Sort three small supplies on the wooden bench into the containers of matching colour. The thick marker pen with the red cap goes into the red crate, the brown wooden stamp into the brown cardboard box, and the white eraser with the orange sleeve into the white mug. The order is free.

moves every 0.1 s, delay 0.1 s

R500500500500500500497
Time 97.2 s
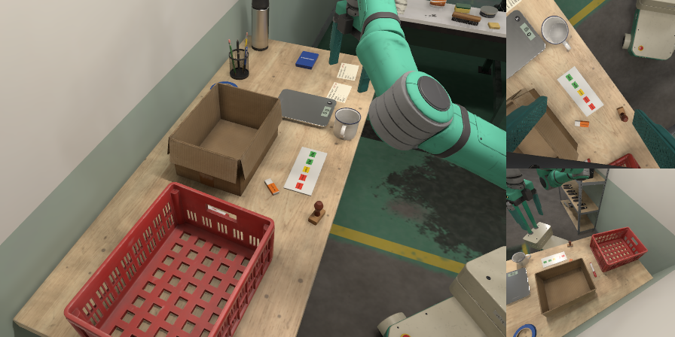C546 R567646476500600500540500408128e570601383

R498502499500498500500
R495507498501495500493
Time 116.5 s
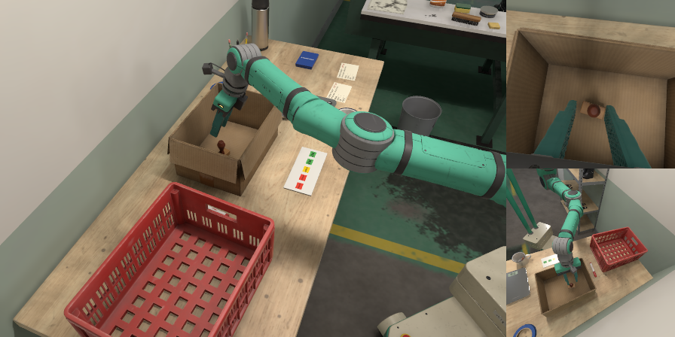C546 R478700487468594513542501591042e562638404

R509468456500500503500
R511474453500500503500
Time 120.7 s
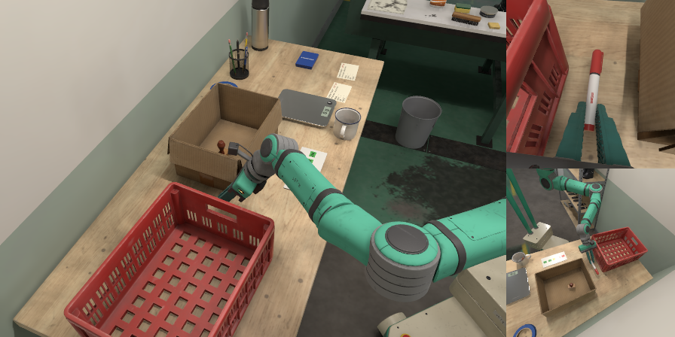C546 R481718431444582512536511593015e567645339

R502445500500494499500e503467504
R500445499501493499500e503468506
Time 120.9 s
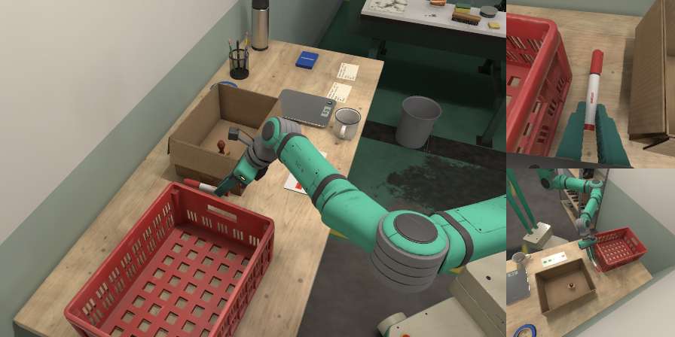C546 R482706432444582511533510594015e567637339

R498446496501491499500
R496447490501490500500
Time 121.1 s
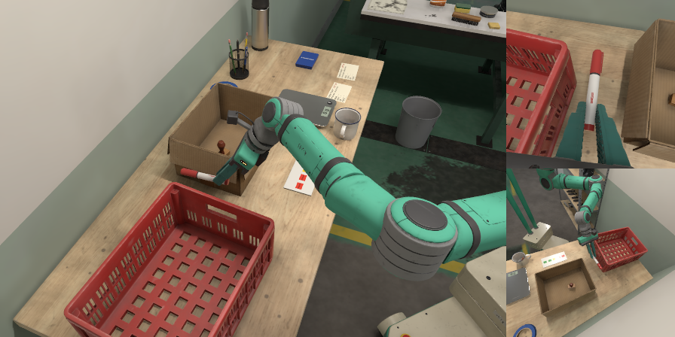C546 R482694431444583508527509596015e568630340

R492452480501488500500
R487460468501486499500
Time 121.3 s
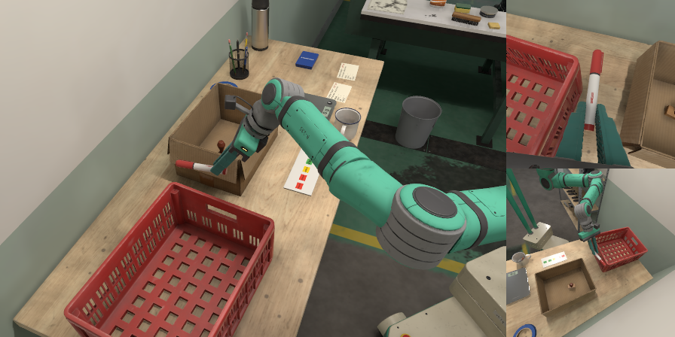C546 R481683428444583504519508598015e569624342

R482472459502485499500
R480484452502485499500
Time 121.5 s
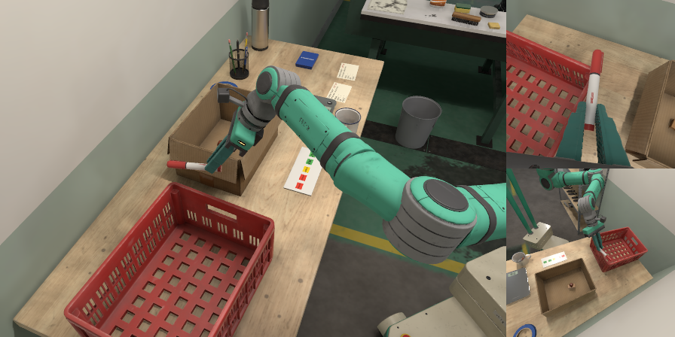C546 R478675421444583499508507599015e571619341

R479493448501485500500
R478498448501486500500
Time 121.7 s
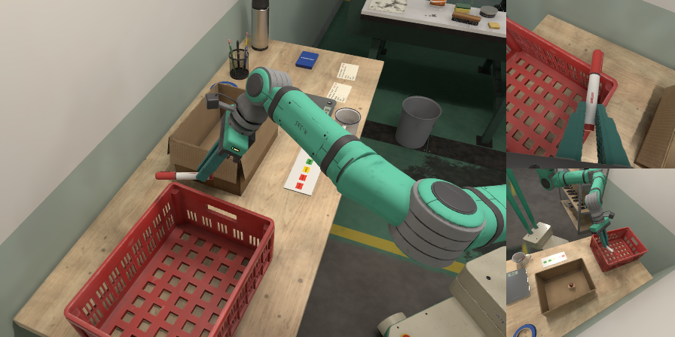C546 R473672410446584494497505600015e572618339

R478500447501486500500
R479501447501486501500
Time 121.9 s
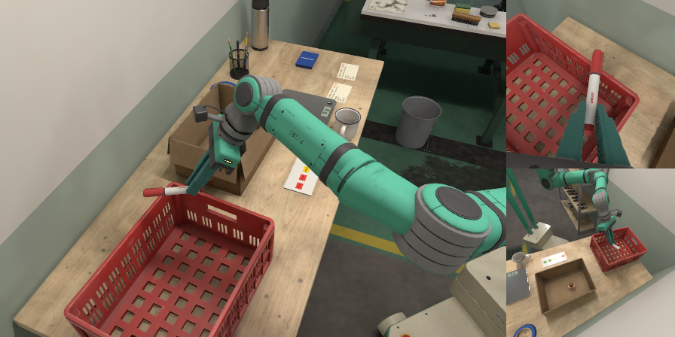C546 R469672398447584489487504599015e573618336

R479505448500486502500
R479511450500486501500
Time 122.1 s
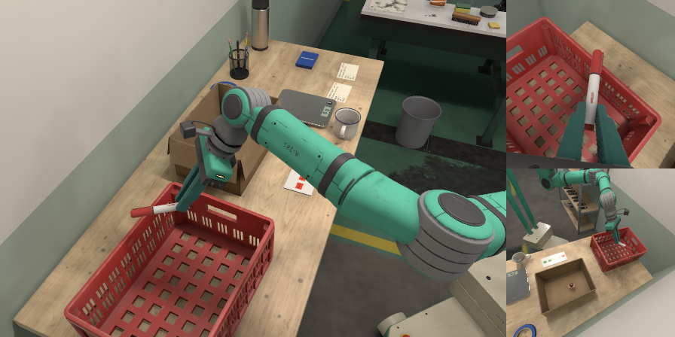C546 R465672390448584486479503598015e574619334

R482522456501486501500
R486535464501487502500
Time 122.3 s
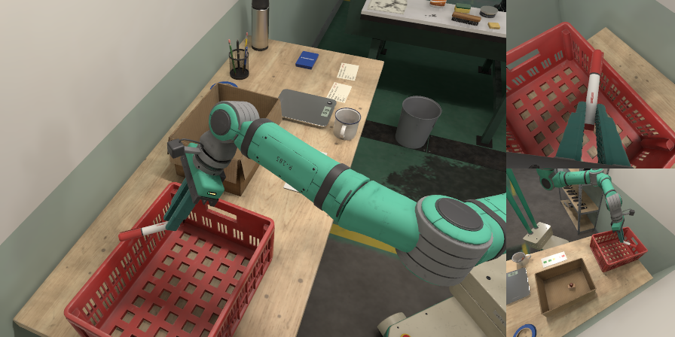C546 R460675376449584480466503594015e574621333

R491546476500489502500
R495551487500491501500
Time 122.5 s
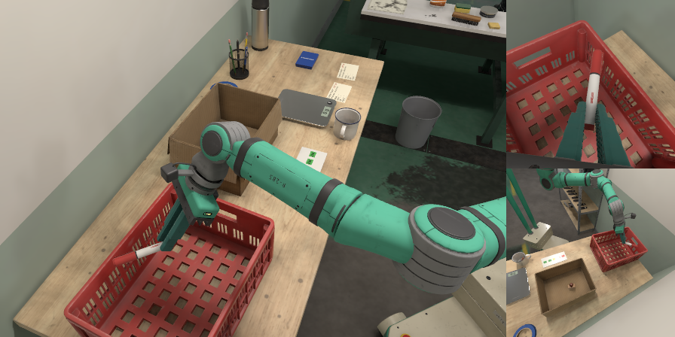C546 R457684369450583475457501590015e573625332

R498553495500493501500
R500554498500494501500
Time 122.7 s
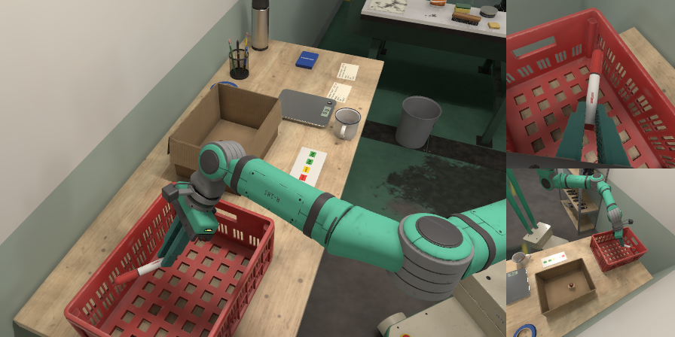C546 R456696367452583472452501587015e571631333

R501555500501495501500
R500553500501495500500
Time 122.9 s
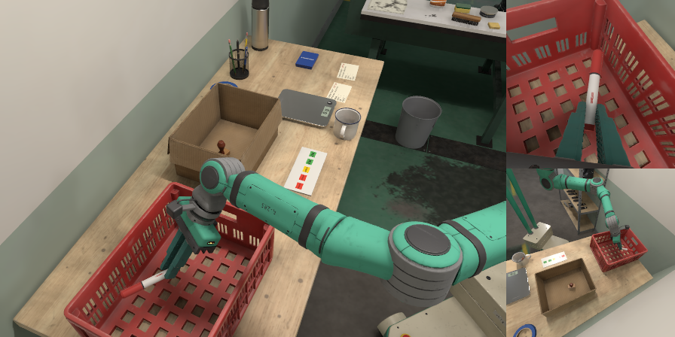C546 R456708367452583470448500585015e570637333

R500546500
R501537501
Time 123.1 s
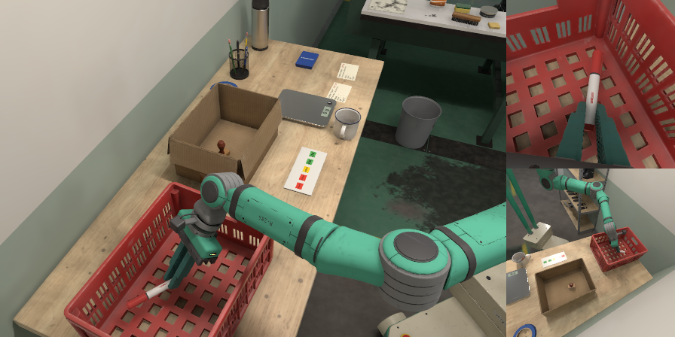C546 R456719367454583469445500583015e569643334

R501526499
R500518500
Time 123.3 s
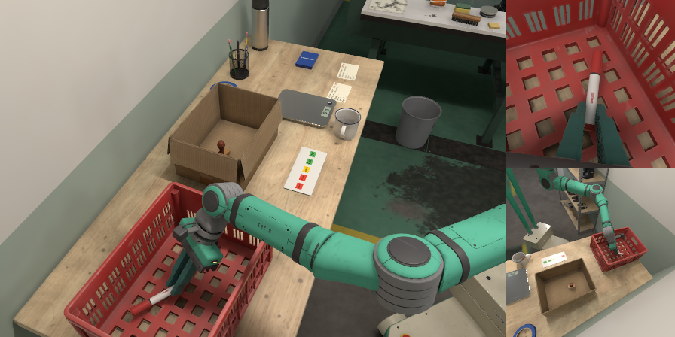C546 R457727367454583469445500583015e568648335

R500509500
hold
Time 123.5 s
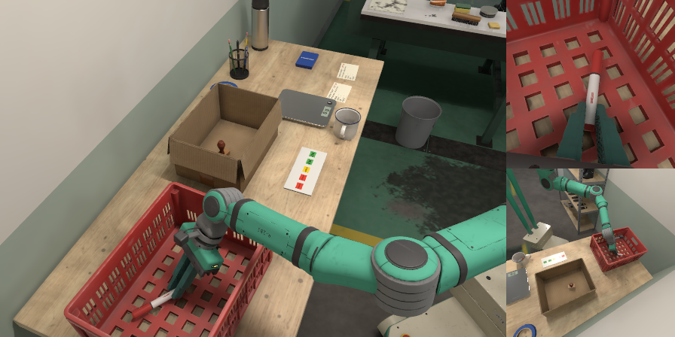C546 R456730366454583469445500583015e568650335

hold
hold
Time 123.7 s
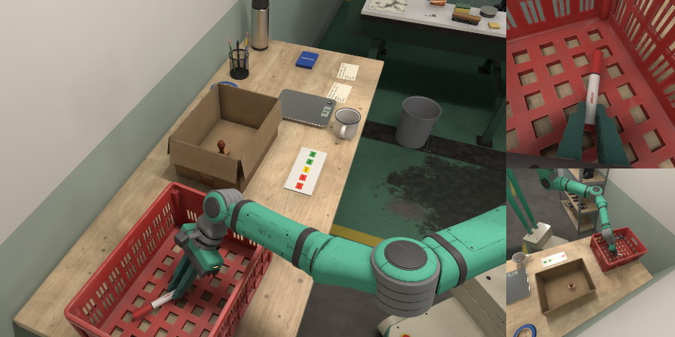C546 R457730366453583469445500584015e568651335

R500499500500500500518
hold
hold
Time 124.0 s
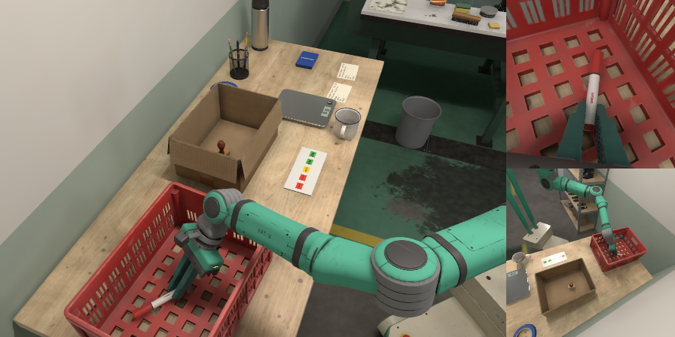C546 R457730366453583469445500583015e568651335

hold
hold
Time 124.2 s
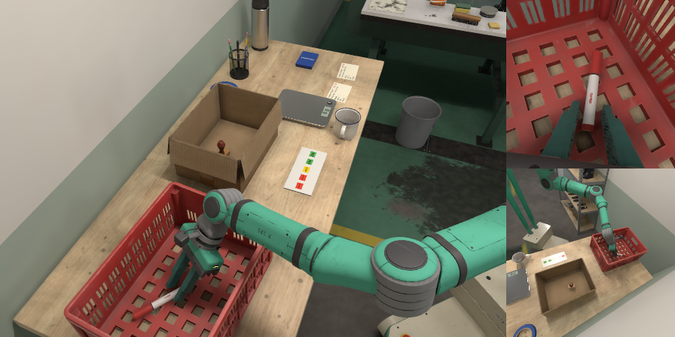C546 R457730366453583469445500583033e568651335

hold
R500494500
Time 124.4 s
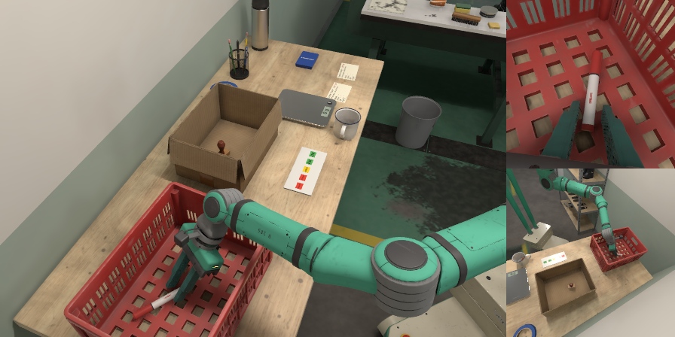C546 R457730366453583469445500583033e568651335

R500485500
R500473500
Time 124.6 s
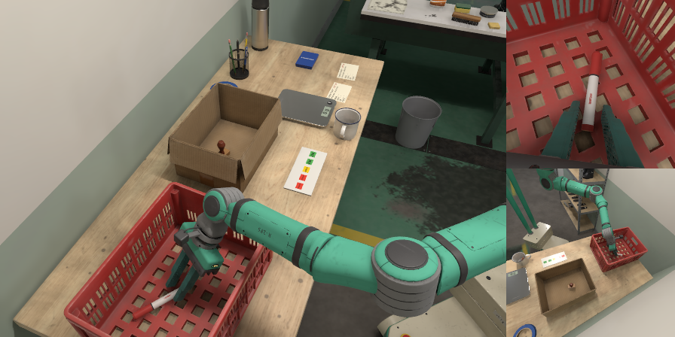C546 R457728366453583469445500584033e568650335

R500464500
R500455499
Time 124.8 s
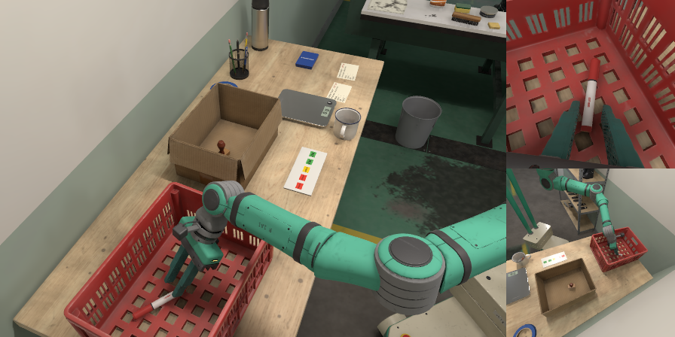C546 R457721367453583469445500584033e569647335

R500452500
R500450500
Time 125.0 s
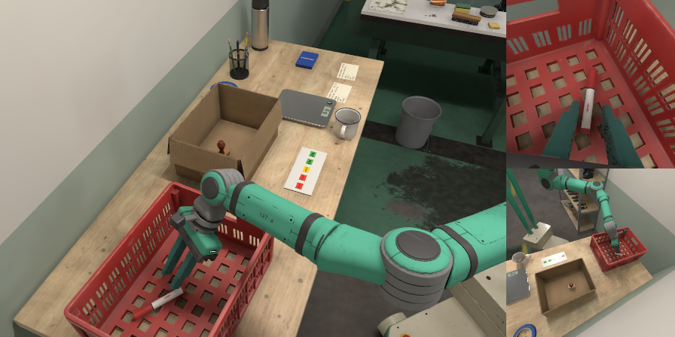C546 R457711366453583469445500584033e569642334

R499450500500500500503
R500450500
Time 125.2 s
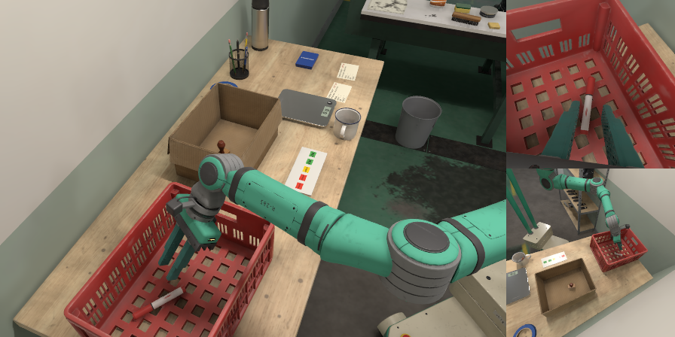C546 R457700366453583469445500584033e570636334

R503451500500500500538
R513455501
